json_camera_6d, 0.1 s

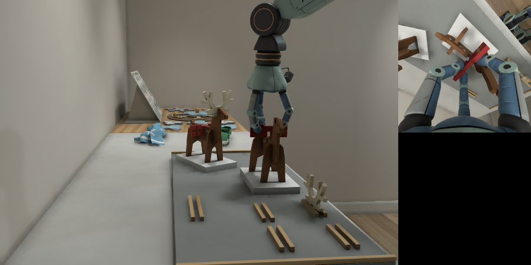R 160 -16 931, -1 96 26, 23 26 -94, 26, tips 0 -10 148, 29 16 146, -18 8 146. Camera 322, 0 -98 -19
{"arm": {"position": [0.160, -0.016, 0.931], "rotation": [0.973, -0.048, 0.227, 0.231, 0.261, -0.937], "gripper": 0.026, "thumb": [0.000, -0.010, 0.148], "index": [0.029, 0.016, 0.146], "middle": [-0.018, 0.008, 0.146]}}

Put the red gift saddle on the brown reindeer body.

{"arm": {"position": [0.161, -0.016, 0.931], "rotation": [0.973, -0.052, 0.224, 0.230, 0.296, -0.927], "gripper": 0.011, "thumb": [0.000, -0.007, 0.146], "index": [0.029, 0.014, 0.146], "middle": [-0.016, 0.005, 0.145]}}
